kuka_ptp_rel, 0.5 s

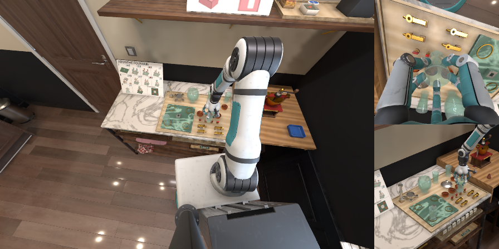R joints 8 35 115 -1 30 -43, 528 -67 1016, 0 -1 -100, 81 58 0, 49, tips 0 -32 146, 30 -10 146, 19 26 146, -19 26 146, -31 -10 146. Torso joints 862. Base. Camera 9 178 1792, 50 -6 -86, -13 -99 0

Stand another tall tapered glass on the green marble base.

PTP_REL {A1 -13.89, A2 -0.32, A3 0.85, A4 0.03, A5 -0.54, A6 13.87}
GRIP(33.9)
